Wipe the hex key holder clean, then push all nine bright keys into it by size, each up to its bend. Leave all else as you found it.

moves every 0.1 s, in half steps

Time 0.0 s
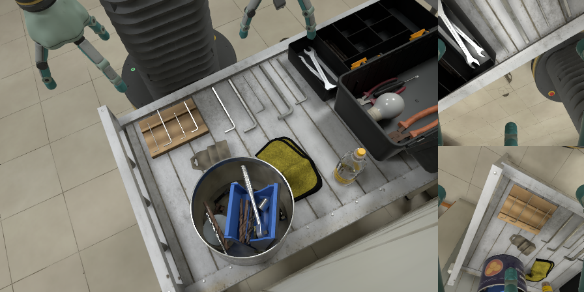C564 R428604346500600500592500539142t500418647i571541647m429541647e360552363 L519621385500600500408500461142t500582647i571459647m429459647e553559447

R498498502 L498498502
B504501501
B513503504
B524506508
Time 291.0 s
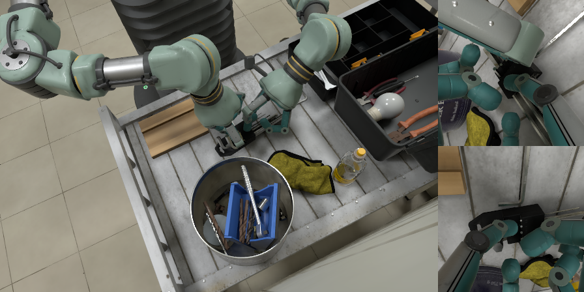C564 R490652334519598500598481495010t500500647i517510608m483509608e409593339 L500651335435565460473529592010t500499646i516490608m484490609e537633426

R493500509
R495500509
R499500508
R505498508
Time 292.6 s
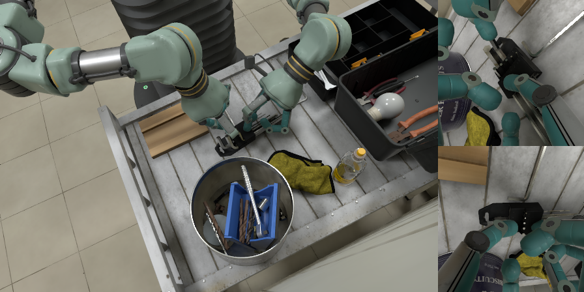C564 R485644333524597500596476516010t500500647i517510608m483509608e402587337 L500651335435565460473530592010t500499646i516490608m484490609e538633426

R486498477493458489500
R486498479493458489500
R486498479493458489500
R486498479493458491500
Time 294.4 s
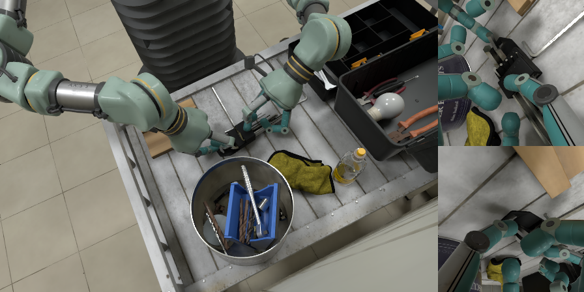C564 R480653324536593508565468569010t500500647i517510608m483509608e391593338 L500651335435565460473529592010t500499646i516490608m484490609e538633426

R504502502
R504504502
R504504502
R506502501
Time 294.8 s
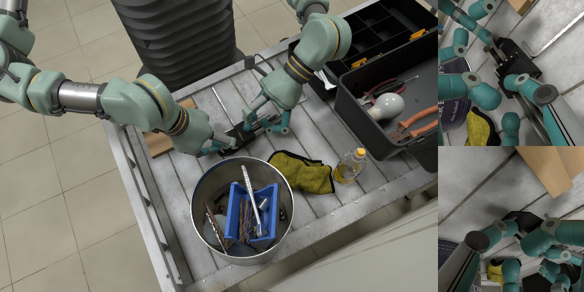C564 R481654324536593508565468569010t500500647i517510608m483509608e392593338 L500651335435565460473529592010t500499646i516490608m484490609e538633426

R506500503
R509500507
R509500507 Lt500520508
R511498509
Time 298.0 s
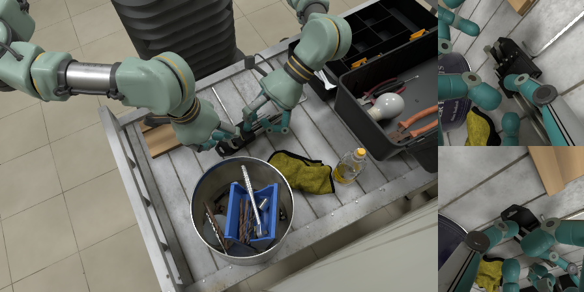C564 R479646324515599505555488583010t500501646i517510608m483509608e401581336 L500651335435565460473530592010t500499646i516490608m484490609e538633426

R475466488489476529500
R481472490490480523500
R485480493494486517500 Lt500521508
R492488497497492510500
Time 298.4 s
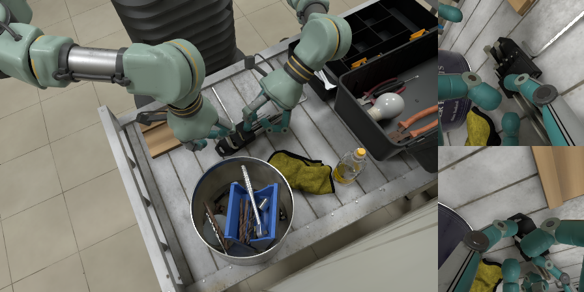C564 R475642322502600501546499589010t500500647i517510608m483509608e406573336 L500651335435565460473530592010t500500646i516490608m484490609e538633426

R496494498498496504500
hold
hold
Rt500499501i500500501
Rt500488504i503502511m497502511
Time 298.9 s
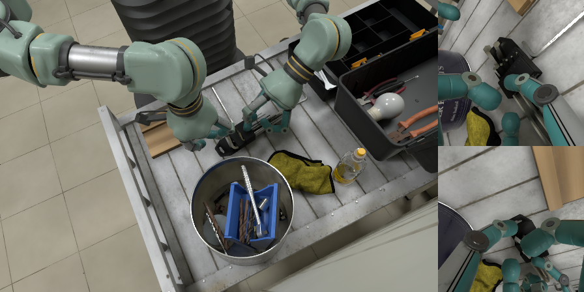C564 R475641322501600500545500589010t500499647i517510609m483509609e407572336 L500651335435565460473530592010t500500646i516490608m484490609e538633426

Rt500464509i517510531m483510531
Rt500443505i540523537m460523537
Rt500438497i548528525m452528525 Lt500520508
Rt500458494i534520509m466520509
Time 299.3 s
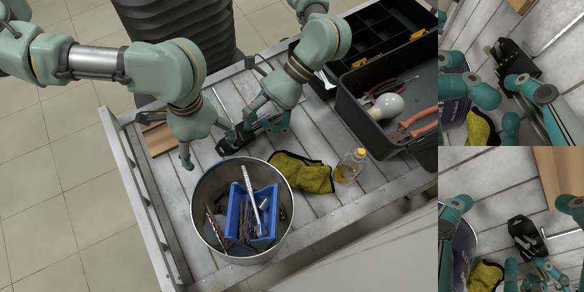C564 R475641322501600500545500589119t500436652i560534648m441534648e407572336 L500651335435565460473529592010t500500646i516490608m484490609e538633426

Rt500474493i519511499m481511499
hold
hold
Rt500498499 L498508504
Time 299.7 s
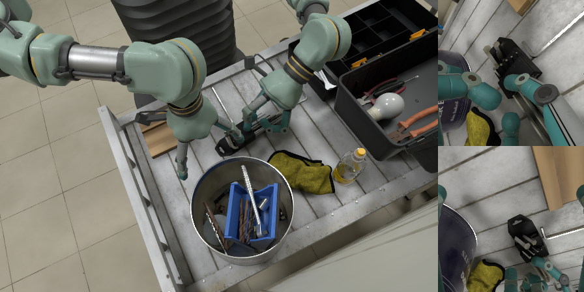C564 R475641322501600500545500589142t500419647i571541647m430541647e407572336 L500651335435565460473529592010t500500646i516490608m484490609e538633426

L498496504
L500486504
L503478508t500517507
L513460513t500515506
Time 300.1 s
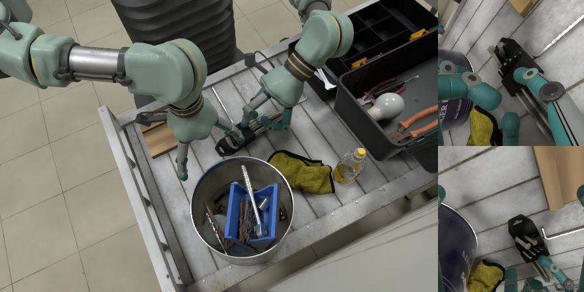C564 R475642322501600500545499589142t500418647i571541647m430541647e406572336 L501649336436566461473528592020t500515653i516490608m484490609e539632426

R500496504 L530440515t500506503
R503496508500494500500 L554424515t500493498
R510496515500486502500 L571422511498500500500t500486495
R517496526502474502500 L585426507498500498500t500485494
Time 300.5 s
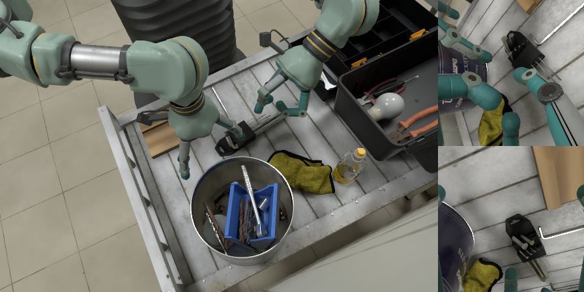C564 R476641323500600500540500592142t500418647i571541647m430541647e407572336 L510636338436566461473529592016t500509651i516490608m484490609e546626426

R524496536504464502500 L593430505t500488495
R526494542504456502500 L597432502498500498500
R528494541504454502500 L597434502t500497498
R529494543504454502500 L597432500498500498500
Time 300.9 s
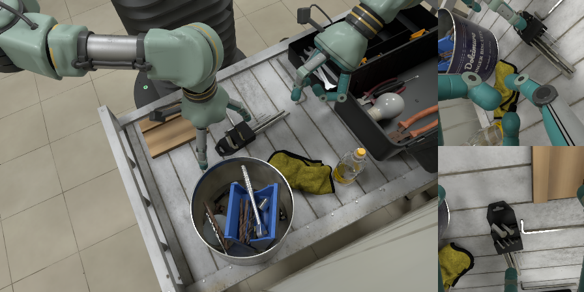C564 R481641330498600503515498599142t500418647i571541647m430541647e412570337 L528625338436566460473530592010t500500647i516490608m484490609e555615426

R529494543504454504500 L597432500498500498500
R529494543504454504500 L595434500
R528492541504454502500 L589438501498500498500
R528492541504454502500 L568450501
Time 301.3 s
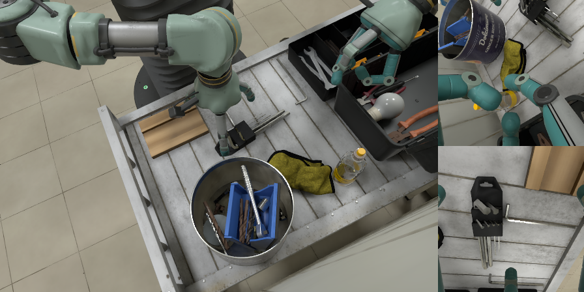C564 R486640337496600505487495599142t500418647i571541647m430541647e419568338 L544614338437566459473531591010t500500647i516490608m484490609e562602425

R529494543504454502500 L548462501
R529494543504454502500 L524480502
R529494543504454502500
R528494541504454502500
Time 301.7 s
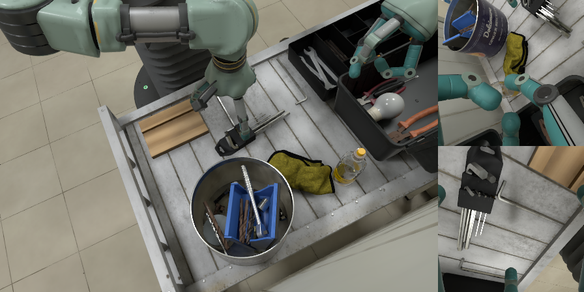C564 R492639345493600505460492591142t500418647i571541647m430541647e425567340 L549611338437566459473531591010t500500647i516490608m484490609e564597425

R529496543504454504500
R529498543504454504500
R529500543504454502500
R529500543504456502500
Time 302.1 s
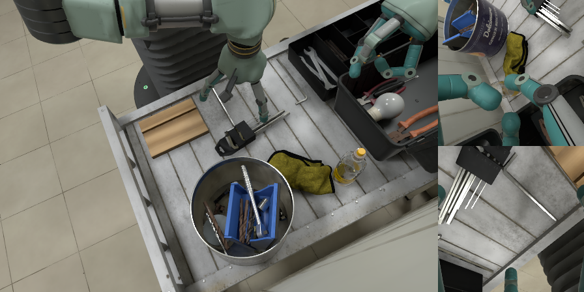C564 R497639352489599506436489576142t500418647i571541647m430541647e433565343 L549611338437566459473531591010t500500647i516490608m484490609e564597425

R529502543504454502500
R529502545504454502500
R529502545504454502500
R529500543504454502500
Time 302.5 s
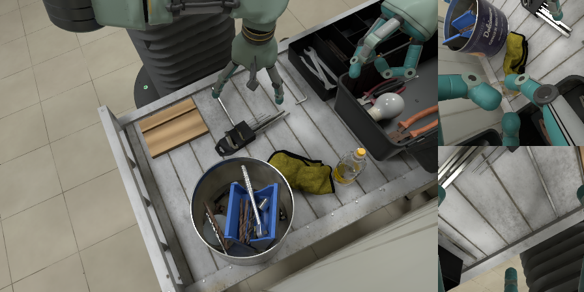C564 R502640360487599505418486555142t500418647i571541647m430541647e441565347 L549611338437566459473531591010t500500647i516490608m484490609e564597425

R529500543504454502500
R529500543504454502500
R529502545504454502500
R529502543504456502500
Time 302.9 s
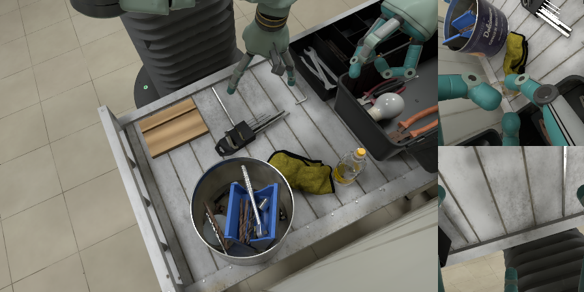C564 R508641367484599503406484529142t500418647i571541647m430541647e449564353 L549611338437566459473531591010t500500647i516490608m484490609e564597425

R526502542504458502500
R522500534502464502500
R515498527502474502500
R508498515500486500500
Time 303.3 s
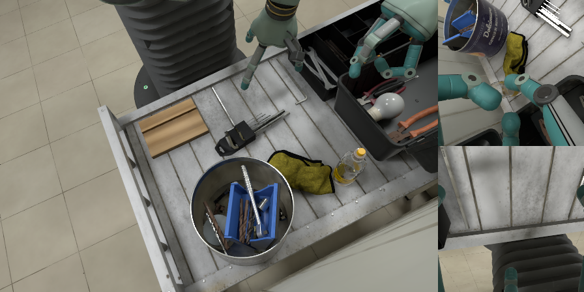C564 R512641373482598501402482509142t500418647i571541647m430541647e455564358 L549611338437566459473531591010t500500647i516490608m484490609e564597425

hold
R498498502
hold
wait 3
R494498501 L496496502
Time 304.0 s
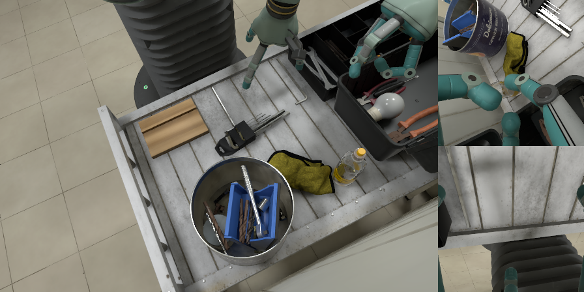C564 R512641374483598501402482508142t500418647i571541647m430541647e456564358 L549611338437566459473531591010t500500647i516490608m484490609e564597424

hold
hold
hold
R498508502502498500500
R500520504 L496496500
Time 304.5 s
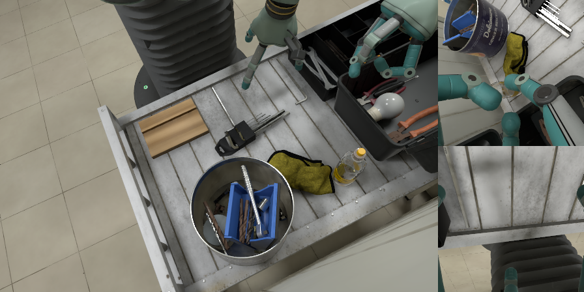C564 R512642373483598501402483508142t500418647i571541647m430541647e456564358 L549611338437566459473531591010t500500647i516490608m484490609e564597425

R502536504
R504542504
R502540504
R500532504
